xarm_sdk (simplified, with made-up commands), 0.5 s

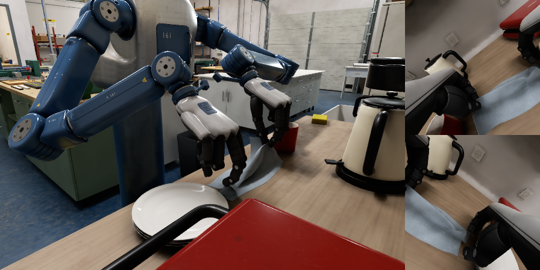R 653 -303 54, 6 0 -100, 100 -2 6, 46, tips 21 33 176, 34 100 178, 9 100 178, -14 57 94, -30 56 85. L 661 -59 76, 11 0 -99, -99 2 -11, 0, tips 29 -59 177, 33 -81 177, 11 -69 178, -14 -61 80, -31 -59 73. Camera 989 -747 344, -62 71 -32, 75 66 0
right.set_servo_cartesian([652.8, -303.5, 53.5, 176.7, -0.1, 88.8])
right.set_gripper_position(286)
right.move_thumb(21.1, 33.0, 176.5)
right.move_index(34.0, 100.0, 177.5)
right.move_middle(9.4, 100.3, 177.6)
right.move_ring(-13.7, 56.7, 94.0)
right.move_little(-29.9, 55.6, 84.7)
left.set_servo_cartesian([661.4, -59.4, 76.4, -173.9, 0.1, -91.0])
left.set_gripper_position(0)
left.move_thumb(29.0, -59.2, 177.3)
left.move_index(32.7, -81.1, 176.9)
left.move_middle(11.0, -68.8, 177.7)
left.move_ring(-14.1, -60.9, 79.7)
left.move_little(-30.9, -59.0, 72.6)

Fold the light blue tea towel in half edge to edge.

right.set_servo_cartesian([663.8, -283.8, 32.2, 179.5, 0.1, 88.7])
right.set_gripper_position(287)
right.move_thumb(21.2, 32.8, 176.5)
right.move_index(33.9, 100.1, 177.5)
right.move_middle(9.4, 100.4, 177.6)
right.move_little(-30.4, 55.7, 84.1)
left.set_servo_cartesian([661.7, -59.5, 76.0, -173.9, 0.1, -91.0])
left.set_gripper_position(1)
left.move_thumb(25.9, -93.6, 162.4)
left.move_index(30.4, -68.2, 172.0)
left.move_middle(6.6, -54.0, 169.6)
left.move_ring(-14.4, -61.3, 79.4)
left.move_little(-30.3, -58.9, 72.6)
